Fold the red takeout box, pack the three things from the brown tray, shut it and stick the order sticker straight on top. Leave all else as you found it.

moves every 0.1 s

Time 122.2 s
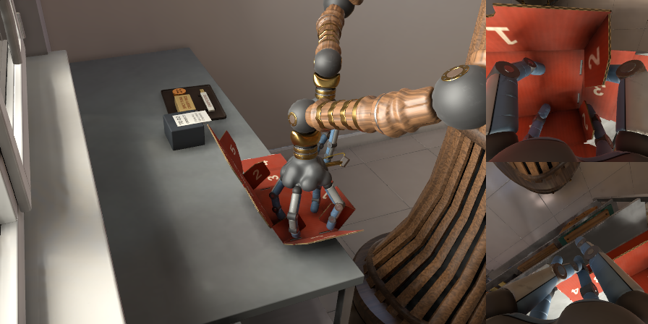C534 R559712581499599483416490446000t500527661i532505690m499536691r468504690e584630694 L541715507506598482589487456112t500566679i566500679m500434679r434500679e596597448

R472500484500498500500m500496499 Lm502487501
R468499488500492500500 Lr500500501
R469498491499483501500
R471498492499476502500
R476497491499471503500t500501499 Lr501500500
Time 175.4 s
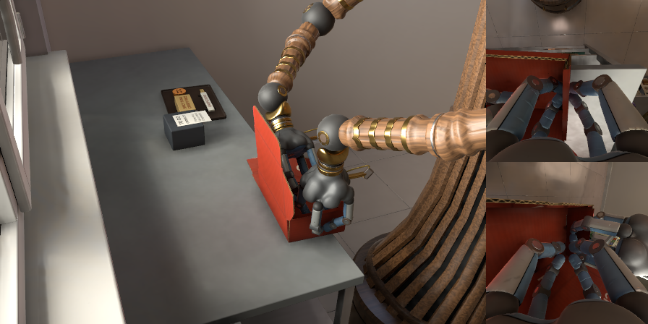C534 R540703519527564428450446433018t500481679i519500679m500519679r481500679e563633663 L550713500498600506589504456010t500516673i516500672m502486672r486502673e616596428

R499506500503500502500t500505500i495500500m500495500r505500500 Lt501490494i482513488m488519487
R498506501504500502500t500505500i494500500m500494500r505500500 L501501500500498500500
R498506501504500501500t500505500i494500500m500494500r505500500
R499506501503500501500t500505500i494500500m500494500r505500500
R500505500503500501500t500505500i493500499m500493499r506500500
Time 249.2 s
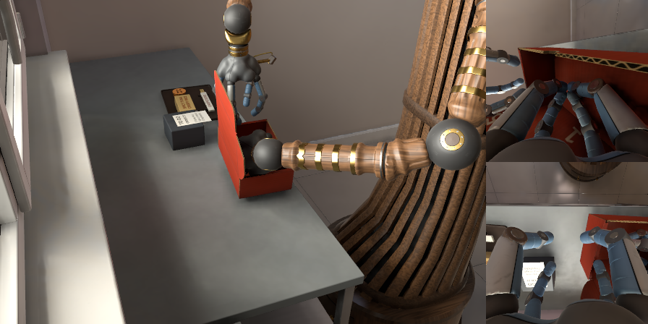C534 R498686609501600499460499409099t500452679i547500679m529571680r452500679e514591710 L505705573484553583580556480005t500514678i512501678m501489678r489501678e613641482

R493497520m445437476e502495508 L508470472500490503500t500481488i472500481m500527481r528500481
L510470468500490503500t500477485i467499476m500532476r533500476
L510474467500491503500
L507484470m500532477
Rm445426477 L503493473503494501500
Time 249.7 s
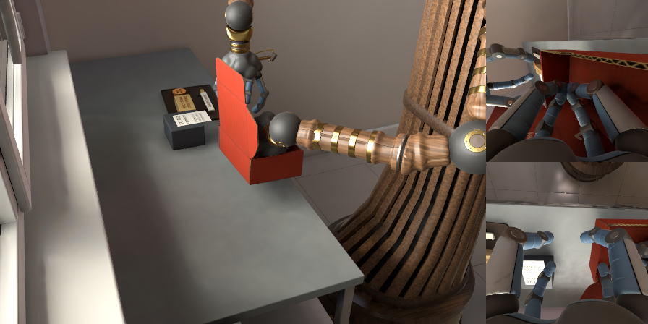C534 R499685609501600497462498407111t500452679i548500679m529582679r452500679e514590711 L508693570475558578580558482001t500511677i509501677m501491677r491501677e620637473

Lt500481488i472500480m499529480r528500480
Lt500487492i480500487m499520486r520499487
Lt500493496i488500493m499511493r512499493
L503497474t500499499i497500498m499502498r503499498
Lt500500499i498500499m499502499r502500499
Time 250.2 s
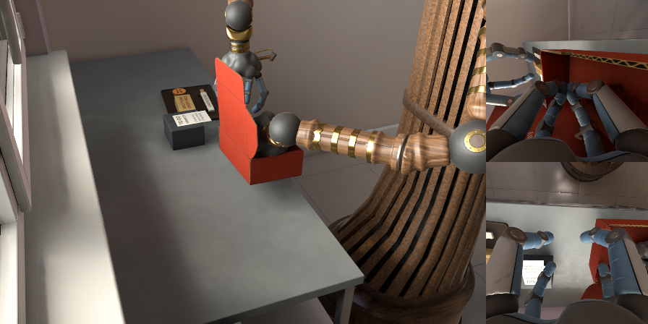C534 R499685609502600496463497407111t500452679i548500679m529583679r452500679e514590712 L508693570475558578580557483003t500513678i511501678m501489678r490501678e621637473

hold
Lm500503498r503500498
hold
hold
hold
hold
hold
hold
hold
hold
Lm499504498
hold
hold
Lr504499498
hold
hold
hold
hold
hold
hold
hold
hold
hold
Lt500497499
Li496500498
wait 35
Lr503500498
hold
hold
hold
hold
hold
hold
hold
hold
hold
hold
Lr504499499
hold
hold
hold
hold
hold
hold
hold
hold
hold
hold
hold
hold
hold
hold
hold
hold
hold
Lr503500498
Lm500504498
hold
hold
hold
hold
hold
hold
hold
hold
hold
hold
Lm499504498
Lr504499498
hold
hold
hold
hold
hold
hold
hold
hold
hold
hold
hold
hold
hold
hold
hold
hold
hold
R489505520 L501500474503495502500
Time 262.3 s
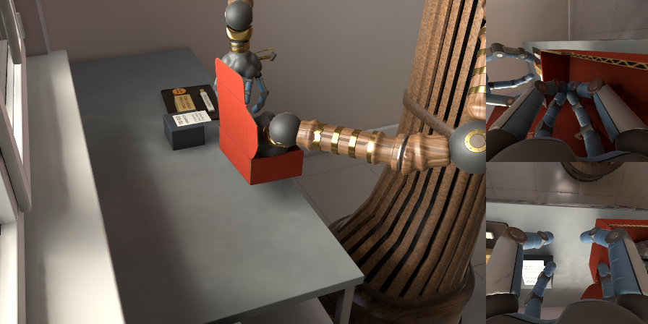C534 R498685609502600496464497407111t500452679i548500679m529583679r452500679e514590712 L508693570475557578580557483005t500513678i511501678m500488678r489500678e621637473

R488508519508510502500 L500504474504495502500
R487513519509511502500 L498509473505495501500
R486516518510511502500 L497514472505495501500
R485519518511511502500 L497518472505495502500e514510509
R485520518511510502500 L496520471506495502500e512511510
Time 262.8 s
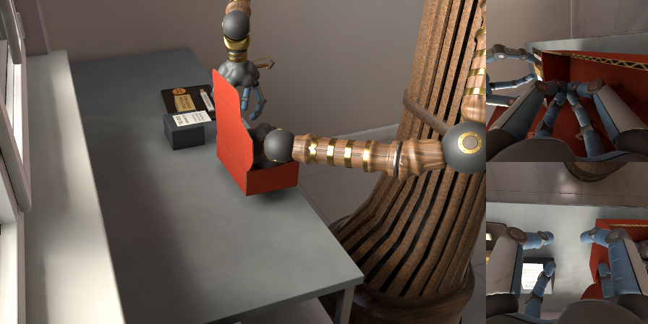C534 R496691608502600501462502408111t500452679i548500679m529583679r452500679e513592707 L506701570477553581580558484005t500513678i511501678m500488678r489500678e619640478

R485519518510510502500 L496519471506495502500
R486517518510511502500 L497517471505495501500
R487512519 L498512471504495501500
R488509519509510502500 L499509472m500504498
R490506514509510501500 L499510475497490501500r503500498
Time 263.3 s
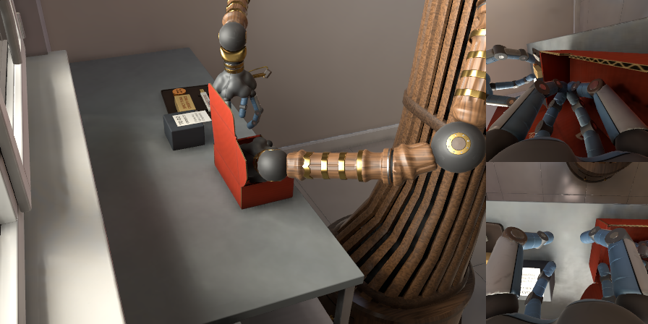C534 R495697607503600506461506408111t500452679i548500679m529582679r452500679e511595701 L504709569478550583580559486005t500513678i511501678m501488678r489500678e616644484

R492504508509510499500 L498511478493487501500
R494505502509509498500 L499511480494489501500
R496506499509508497500e491502474 L500511481497492500500e512501496
R497506498509507497500 L501512482499494500500e509502499
R497506498508506497500 L502513484501495500500e510506504
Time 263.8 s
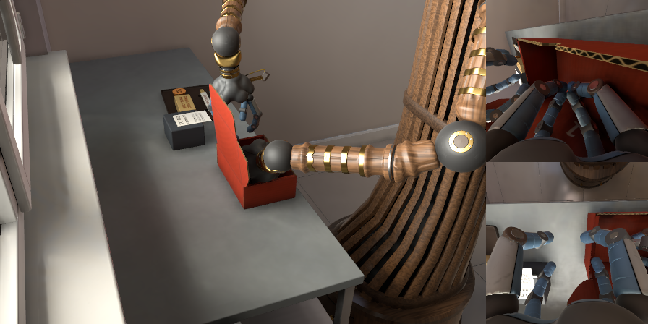C534 R495697600509599509457512411084t500452679i548500679m528555677r452500679e508597692 L502716567470562572582556485005t500513678i511501678m501488678r489501678e617642480

R498504501 L502509485e511509506
R499501504 Lr504500498
R499499505 Lt500491495i484501491m499516491r516500491
R498498505 Lt500482489i472500481m499528481r527500481
R497498506 Lt500478486i467500476m499533476r533500476
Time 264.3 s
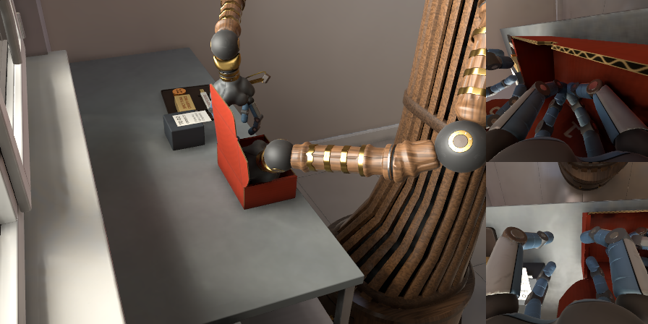C534 R496697597511599511456515412077t500452679i548500679m522548678r452500679e507597687 L502716567470564571582555486001t500511677i510501678m501490678r491500677e616641480

Li468500476m499533476
L503503488507499502500
R496500510m454460478 Li468500476
Lr532500476
Lt500479486m499533475
Lt500482489i472499480m500529480r528501480
Lt500488493i480499487m500521487r520501487
Rm454461479 Lt500495496i489499493m500512493r511501493
R500500508 L503505488t500501500i498498499m499503498r502500499
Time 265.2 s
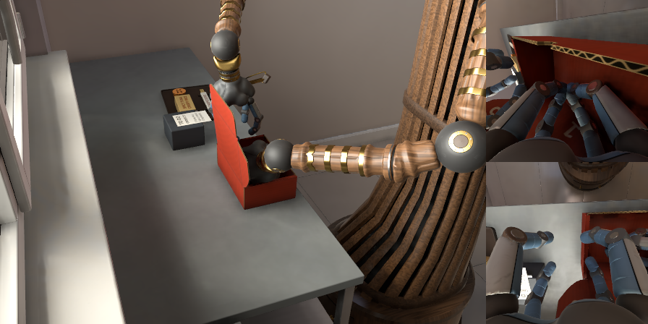C534 R496697596511599512456515412077t500452679i548500679m520548678r452500679e507597686 L502716566470564571582555486001t500511677i510500678m501489678r491500678e617641480

R505500505 L503506488i498499499m499503498
R507500503 L503507488t500494497i488499493m499513492r512500493
R506500503m460462478 Lt500485491i475500483m499527482r525501483
R504500501 Lt500479486i467500475m499535474r533501475
R501500500
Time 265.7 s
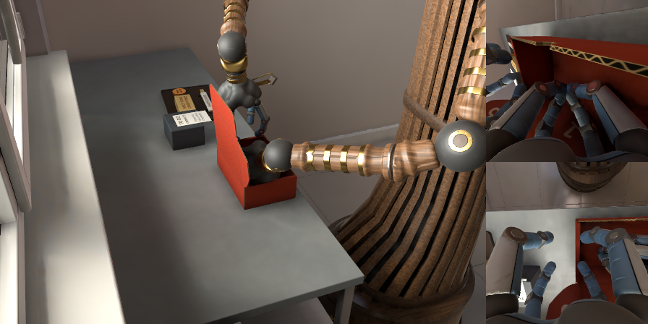C534 R501697593511599512456516411075t500452679i548500679m497546679r452500679e507599684 L502717566470564570582555485000t500509676i509500678m501489678r491499677e616641479

R499499502
Li468500476
R496499508503503501500m478466479 Lm499534475
Rm479467480 Lt500480487i467500476r532501476
hold
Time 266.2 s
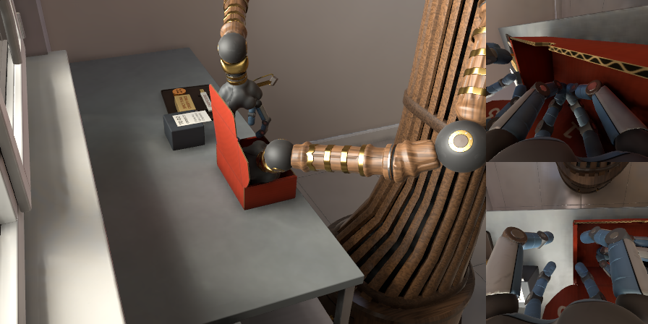C534 R501697592511599513457516411073t500452679i548500679m494545678r452500679e506599682 L502717566469564570582555485000t500509676i509500678m501489678r491499677e616641479

R493501513495503500500m480467481
R491504519485502499500m481468481e519509549 L503507490
R492505521482504498500m481468482e525513554
R493505519484507497500m482468482e527516546
R494506515486509496500m482466481
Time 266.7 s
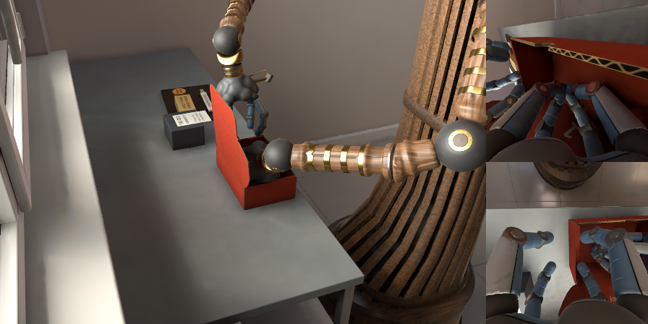C534 R501699594516598486457494410077t500452679i548500679m497548679r452500679e516605701 L502717566470565570582555485000t500509676i509499678m501489678r491498678e616641479

R495506513486509495500m482465481 L504507490
R495506512486508495500m482465481
R496506512486508496500m483465481
R496507512485509496500
R496507512485509495500m484465481
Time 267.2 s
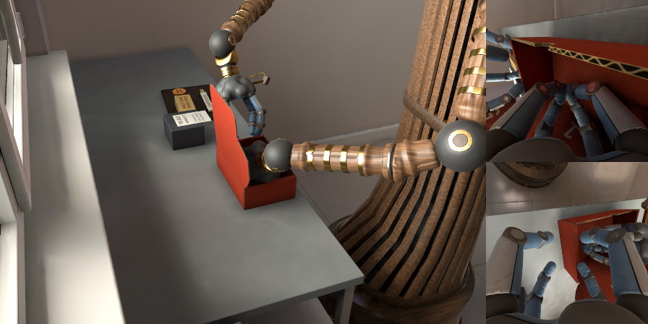C534 R501702595524585453447471420077t500452679i548500679m498549679r452500679e533618716 L502717566470565570582555485000t500509676i509499678m501489678r491498678e616641479

R496506512485508495500e535522517
R497506511485508496500m484465481e536522514
R497506511485509496500e538524510
R496506510485509496500m485465481e539526506
R496506510484508496500e538527502
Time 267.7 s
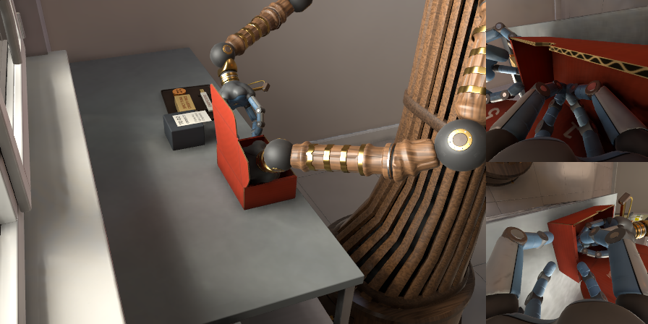C534 R502704594526564428438454436076t500452679i548500679m497547679r452500679e551631719 L502717566470565570582555485000t500509676i509499678m501489678r492498678e616640480

R496505510484508496500m486466482
R495501511489507498500
R494496513m487467482
Rm488469482
Rm502502501
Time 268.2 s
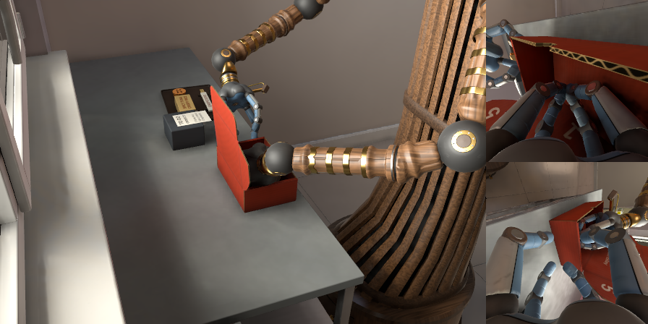C534 R501704598524554419434448446045t500452679i548500679m485516663r452500679e561638719 L502717564469563571582555486000t500508676i509499678m501489679r492498677e617641479

R501500499m509525513
Rm509528514
R501499499500501500500m510520508 Lr532502476
Lm499535474
hold
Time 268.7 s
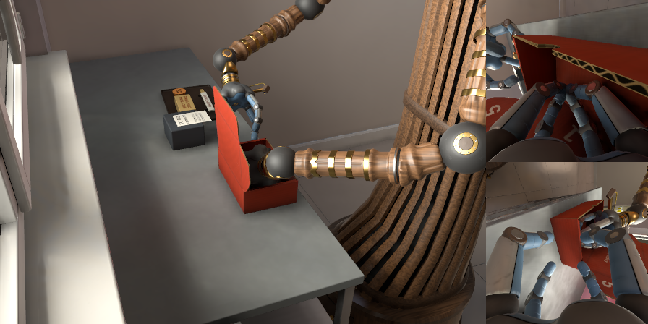C534 R501704597523554419433448447075t500452679i548500679m500547679r452500679e562638719 L502717564468561573582556489000t500508676i509499678m501489679r492498678e619643481

hold
R502487501t500496500i505500500m500505500r496500500 L502498504
R503475504501500500500t500492500i508500500m500508500r492500500 L503490507
R502468510506499503500e489477520 L505481506
R500466515512497506500 L507474501502502501500
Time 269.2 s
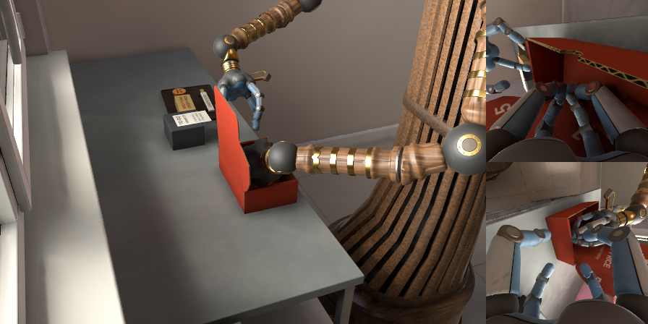C534 R501693601522560423435450443090t500445679i555500679m500554679r445500679e561633725 L504711565468559574582557489000t500509677i509500678m501489678r492499678e621643480

R496471520519495509500m500502500 L511467493502503501500e506490485
R492480523524494511500 L514462485502504501500e510486480
R490485524527492512500 L517462476502504500500e514485478
R488487525527492512500t500502500i498500500m500498500r503500500 L519465468500503500500e517483477
R484489529521494509500t500505500i495500500m500495500r505500500 L521473461498502499500t500482488i469500478m499533477r530501478e519482477
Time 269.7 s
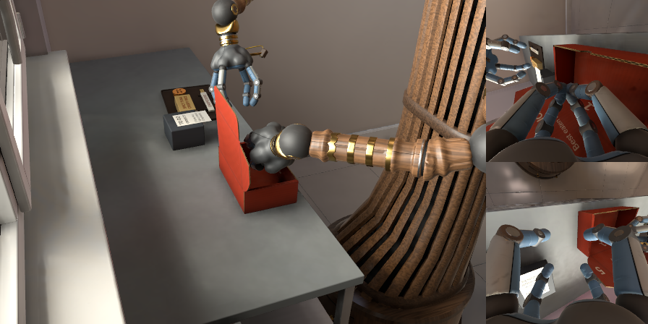C534 R495684616513591460453470417090t500445679i555500679m500555679r446500679e539604733 L512692553472559576580558485000t500509677i509500678m501489678r491499678e629635468

R480493535514496505500t500505500r505500500 L522479457497502499500t500488492i478500485m500524484r522500485e519481478
R476498540508498502500t500505500i495500500m500495500r505500500 L522482456496501498500t500494496i487499492m501515491r513500492e520480479
R473502541504500501500t500502499r503500499 L522483455496501498500t500498498i492499495m501509494r508500495e519479480
R472504542502500501500t500509498i488500497m500488497r513500497 L522485455495501498500t500500498i496499496m500505496r504500497e519478480
R472504541502500501500t500501500i499500500m500499500r502500500 L524487455494501497500t500505500i504499499m500498498r496500499e519477481
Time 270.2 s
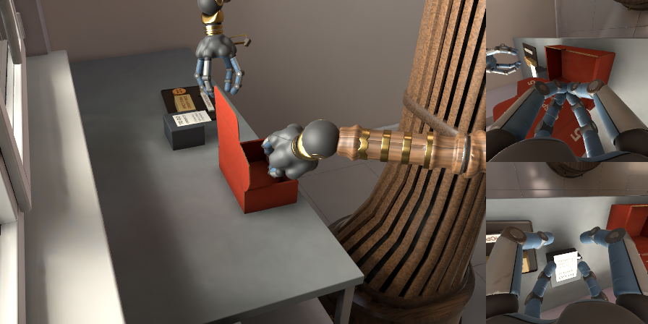C534 R480685638510595471456478413070t500455678i544500677m500544677r456500677e537593737 L524683529474566571582553480005t500512677i511500678m501488679r490500678e642624456

R472503541503500501500t500506499i491500498m500491498r509500498 L526490456493501497500t500508501i510499501m500492500r490500501e520476482
R472503541503500501500t500497501i504500501m500504501r495500501 L526491457493500497500t500508501m500491500r490500501e519476484
R472504541502500501500 L522492464494500497500t500505501m500494501e515480487
R472504541502500501500 L517494474495501498500t500501501i502500500e510485491
R472504541503500502500i502500501m500502501 L509497486
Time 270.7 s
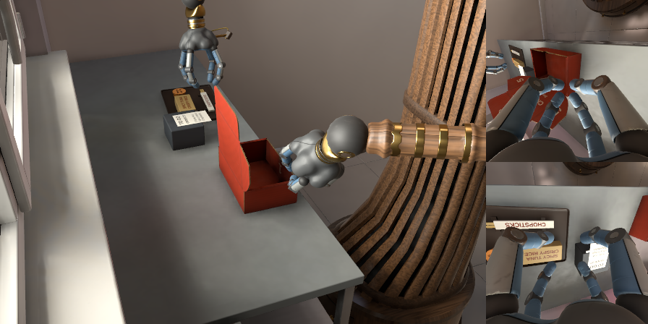C534 R464687662509596475456481412075t500453679i547500678m500547678r453500678e538590740 L535679509477574563584548474021t500521679i520499679m501480679r480500679e653613449

R472503541503500502500 L503499495t500499500m499500500r501500500
R472503541503500501500 Lm499501500
R472503541503501501500e491495494 Lt500499500i499500500
R472504540503501502500e489495493
R472504540503500502500e488498490 Lt500499500i499501500m500501500
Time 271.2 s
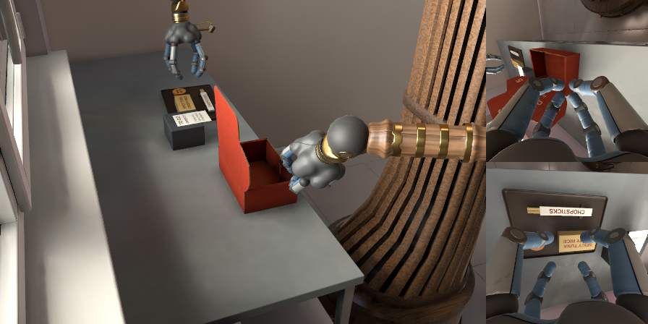C534 R447690685508598479456485412076t500452679i548500679m500548679r452500678e535588738 L535679509478574563584547474019t500519679i519499679m500480679r481500679e654612448

R475510537503500501500e489503487
R479517532503500501500e488507484
R488523519e490512484
R496523506e494512487
R501515500
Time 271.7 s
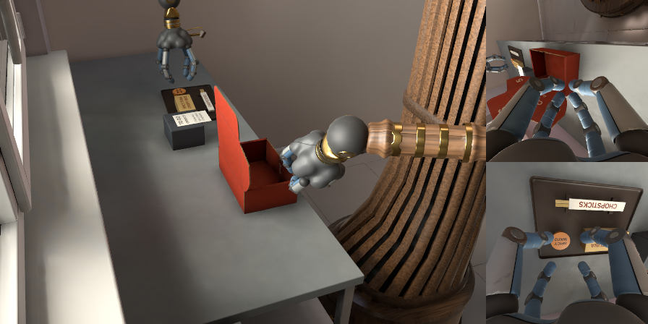C534 R439699697507598481456486411076t500452679i548500679m500548679r452500678e530593731 L535679509478574563584547474018t500519679i519500679m500481679r481500679e654612448

R503505498
hold
hold
hold
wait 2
R500498499
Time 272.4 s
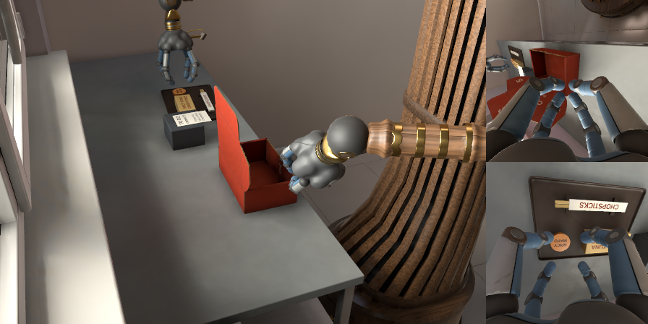C534 R440701696507598482456487411076t500452679i548500679m500548679r452500678e530593731 L535679509478574563584547474018t500519679i519500679m500481679r481500679e654612448

hold
hold
hold
R500510502500500501500
R499520504
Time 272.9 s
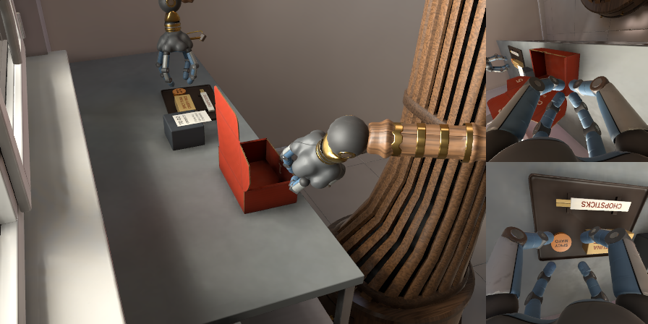C534 R439704697506598482456486411076t500452679i548500679m500548679r452500678e530594730 L536679509478574563584547474018t500519679i519500679m500481679r481500679e654612448

R499524504
R499522503
R500521500
R502518500e495509488
R502509500e496503493
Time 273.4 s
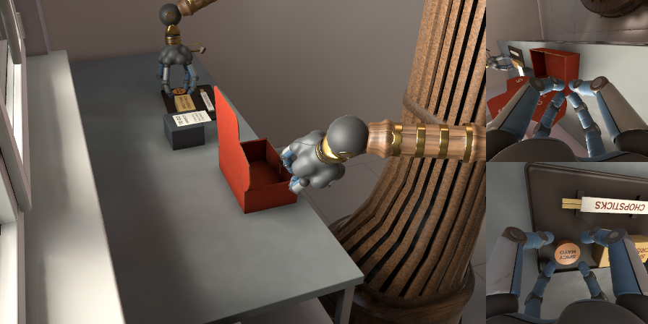C534 R438715698506598482456486411076t500452679i548500679m500548679r452500678e528601724 L535679509478574563584547474018t500519679i519500679m500481679r481500679e654612448

R501502500
R501501499t500503501i495500500m500495500r504500501
hold
Rt500504500i495500500m500495500r504500500
Rt500505500i495500500m500495500r505500500
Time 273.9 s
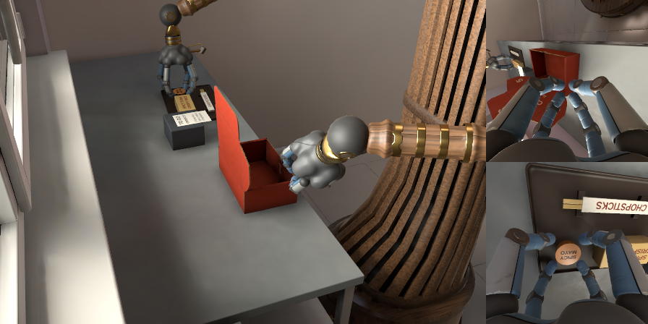C534 R438715698506598483456487411066t500457679i542500679m500542679r456500679e528601724 L536679509478574563584547474018t500519679i519500679m500481679r481500679e654612448

Ri495500500m500495500r505500500
Rt500504500i495500500m500495500r505500500
Rt500504500i495500500m500495500r505500500
Rt500504500i495500500m500495500r505500500
Rt500504500i495500500m500495500r504500500
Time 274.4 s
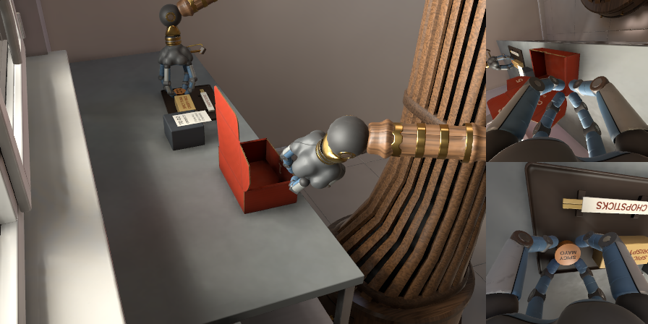C534 R438715698506598483456487411051t500464678i535500679m500535679r464500679e528601723 L536679509478574563584547474018t500519679i519500679m500481679r481500679e654612448

Rt500504501i495500500m500495500r505500500
Rt500503501i495500500m500495500r504500500
Rt500504501i495500500m500494500r505500501
Rt500501499i497500498m500496498r503500499
Rt500504497i492500496m500492496r507500496
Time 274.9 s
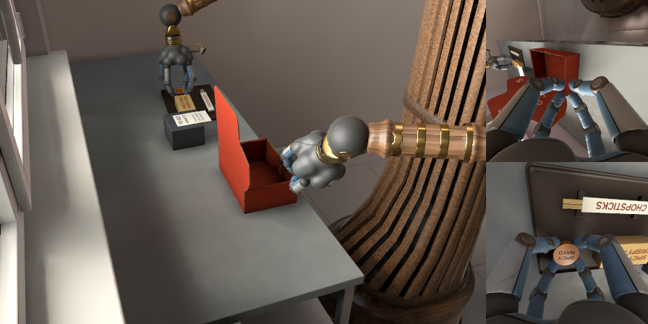C534 R438715698506598483456487411045t500467679i532500679m500532680r467500679e528601724 L536679509478574563584547474018t500519679i519500679m500481679r481500679e654612448

Rt500507496i488500494m500488494r511500494
Rt500508497r511500495
hold
hold
hold
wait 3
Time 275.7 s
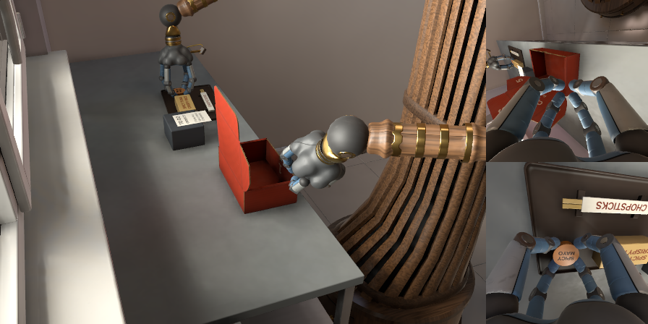C534 R438716698506598482456487411043t500468678i531500678m500531679r468500678e528601724 L535679509478574563584547474018t500519679i519500679m500481679r481500679e654612448

R501493500
R501481500
R501468500
R502457500e502478516
R502457500e501477514
